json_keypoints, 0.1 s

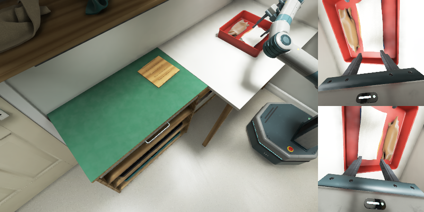R 643 -120 141, 37 0 -93, 93 0 37, 71. L 644 61 140, 37 0 -93, -93 0 -37, 71. Base. Camera 363 1309 903, 37 -37 -85, -70 -71 0
{"right": {"points": [599.2, -119.7, 252.2, 601.3, -119.8, 123.9, 685.6, -120.0, 157.4]}, "left": {"points": [600.4, 61.4, 251.3, 602.1, 61.0, 123.0, 686.7, 60.7, 156.3]}, "base": [0.0, 0.0, 0.000]}

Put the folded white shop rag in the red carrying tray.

{"right": {"points": [588.5, -120.3, 274.4, 580.8, -120.3, 143.7, 679.1, -121.4, 179.9]}, "left": {"points": [589.7, 68.9, 274.5, 581.6, 68.6, 143.8, 680.1, 68.1, 179.8]}, "base": [-0.1, 0.0, 0.000]}
